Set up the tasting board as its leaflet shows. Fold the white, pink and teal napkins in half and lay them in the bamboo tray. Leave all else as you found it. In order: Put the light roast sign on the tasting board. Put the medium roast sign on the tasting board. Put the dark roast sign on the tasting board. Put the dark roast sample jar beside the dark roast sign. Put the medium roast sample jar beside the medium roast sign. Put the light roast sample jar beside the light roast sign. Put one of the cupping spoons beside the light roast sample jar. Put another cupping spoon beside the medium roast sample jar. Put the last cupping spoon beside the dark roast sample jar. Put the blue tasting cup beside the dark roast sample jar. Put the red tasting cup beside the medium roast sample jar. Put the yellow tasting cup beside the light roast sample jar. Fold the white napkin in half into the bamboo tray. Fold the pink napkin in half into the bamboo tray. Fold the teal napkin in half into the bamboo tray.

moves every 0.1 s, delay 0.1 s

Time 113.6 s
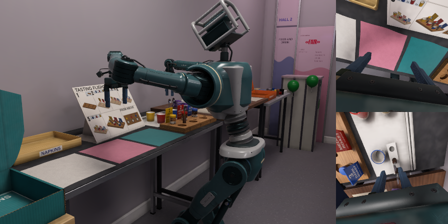C511 R506569749500600499418501558034e574521716 L440558587500600500552500585110e460515516

R499529505
R499532501
R500532500
R500531500
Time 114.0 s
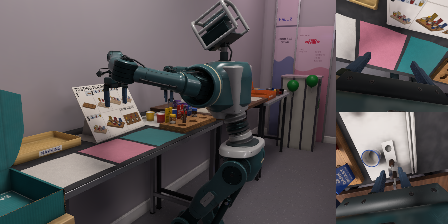C511 R506582751500600500418500558034e572526716 L440558587500600500552500585110e460515516

R500526500
R500521500
R500514500
R500509500
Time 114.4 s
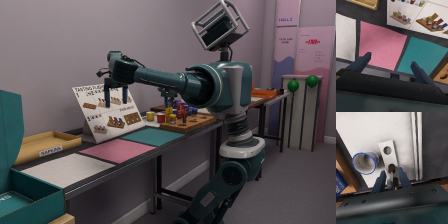C511 R506593751501600500418500558034e572531716 L440558587500600500552500585110e460515516

hold
hold
R500500500
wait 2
R500500500500500500495
hold
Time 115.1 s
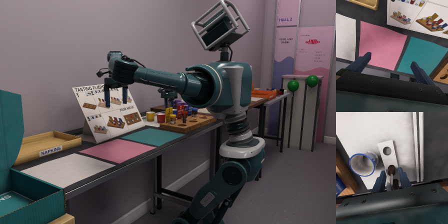C511 R506594751500600500418500558034e572532716 L440558587500600500552500585110e460515516

hold
R500500500500500500495
hold
R500500500500500500495
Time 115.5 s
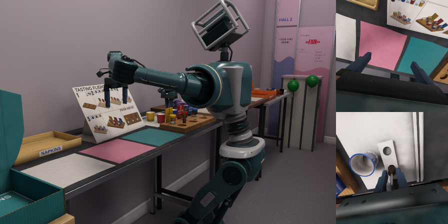C511 R506594751500600500418500558024e572532716 L440558587500600500552500585110e460515516

hold
R500500500500500500495
hold
R500500500500500500495
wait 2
R500497500
R500494500
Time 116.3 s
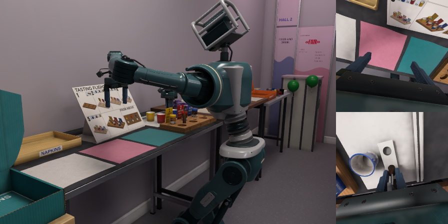C511 R506594751500600500418500558019e572532716 L440558587500600500552500585110e460515516

R500488500
R500482500
R500474500
R501470500
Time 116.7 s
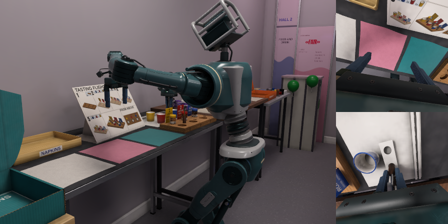C511 R506589751500600500418500558019e572530716 L440558587500600500552500585110e460515516

R500468500
R500468500
R500468500
R500468499
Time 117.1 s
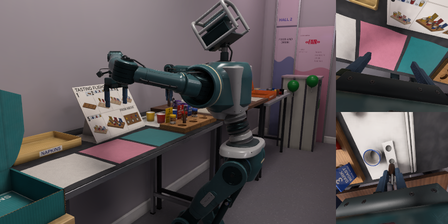C511 R506576751500600500418500558019e572524716 L440558587500600500552500585110e460515516

R502472496e502485498
R506478492
R512486485
R516494479
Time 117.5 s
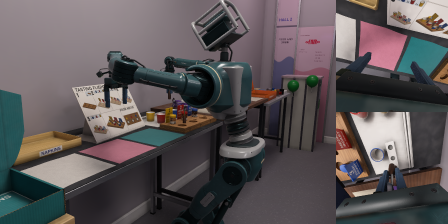C511 R507564750500600500418500558019e573519715 L440559587500600500552500585110e460515516

R518498476
R519499474499501500500
R519500474
R520500474
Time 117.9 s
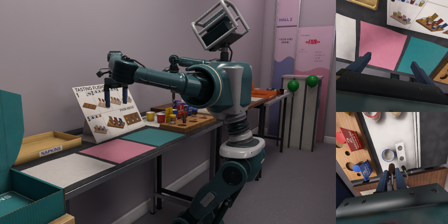C511 R515562739500600501419500558019e585519717 L440558587500600500552500585110e460515516

R520500473
R520500474
R519500474
R519500474499501499500
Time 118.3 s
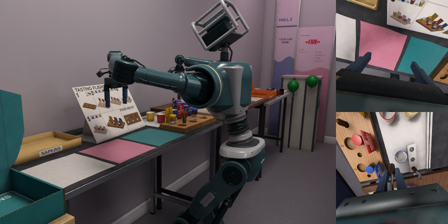C511 R523562727500600500419500558019e596521717 L440558587500600500552500585110e460515516

R520500474
R520500474
R519500474
R519500474
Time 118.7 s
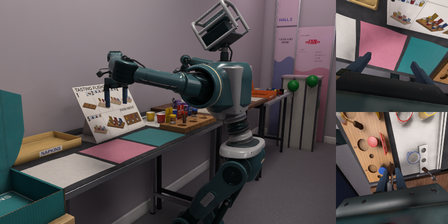C511 R531562716500600500419500559019e605522717 L440558587500600500552500585110e460515516

R520500473
R520500474499501500500
R519501475
R517504477
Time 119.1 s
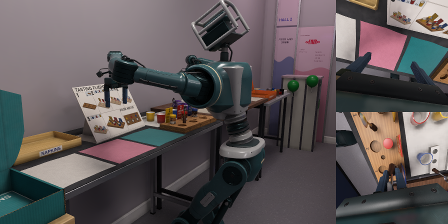C511 R540562704500600500420500560019e612524715 L440558587500600500552500585110e460515516

R513512483
R508519489
R504526495
R501531499
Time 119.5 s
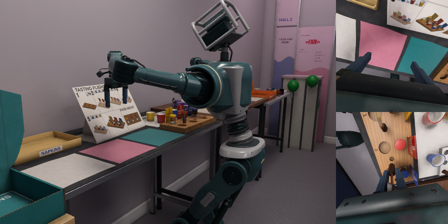C511 R545566696500600500420500560019e617526714 L440558587500600500552500585110e460515516

R500531500e504503498
R500529500e503502499
R500525500
R500521500
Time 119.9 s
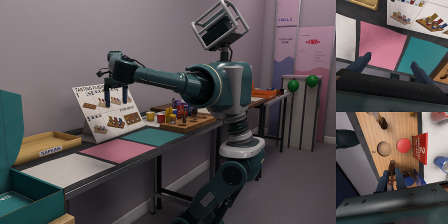C511 R546580696500600499420501560019e619528713 L440558587500600500552500585110e460514516

R500514500
R500508500
hold
hold
